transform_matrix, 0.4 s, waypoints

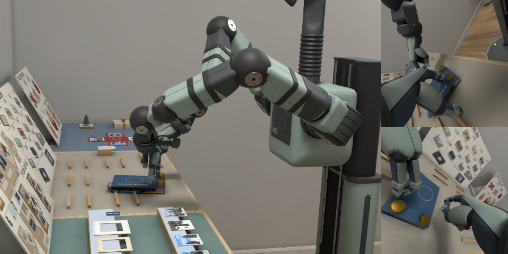R 471 -79 65, 1 0 -100, 87 -50 1, 0, tips 27 65 79, 24 92 102, 5 33 54, -9 32 49. L 514 53 59, 1 -2 -100, 31 95 -2, 68, tips 13 0 105, 20 -80 106, 5 -82 105, -8 -34 56. Base. Camera 728 1394 469, -22 -96 -19, -97 22 3
right matrix: 0.495 0.869 0.009 0.471 0.869 -0.495 0.000 -0.079 0.004 0.008 -1.000 0.065; gripper: 0.000; thumb: 0.027 0.065 0.079; index: 0.024 0.092 0.102; middle: 0.005 0.033 0.054; ring: -0.009 0.032 0.049
left matrix: -0.951 0.310 0.006 0.514 0.310 0.950 -0.019 0.053 -0.012 -0.016 -1.000 0.059; gripper: 0.068; thumb: 0.013 0.000 0.105; index: 0.020 -0.080 0.106; middle: 0.005 -0.082 0.105; ring: -0.008 -0.034 0.056
base: 0.000 0.000 0.000

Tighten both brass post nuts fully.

right matrix: -0.204 0.979 0.004 0.469 0.979 0.204 0.002 -0.084 0.001 0.004 -1.000 0.065; thumb: 0.028 0.065 0.080; index: 0.025 0.092 0.102; ring: -0.009 0.032 0.050
left matrix: -0.867 -0.499 0.004 0.512 -0.499 0.867 -0.005 0.051 -0.001 -0.006 -1.000 0.060; gripper: 0.040; thumb: 0.013 -0.015 0.104; index: 0.020 -0.067 0.105; middle: 0.005 -0.064 0.105; ring: -0.008 -0.033 0.055
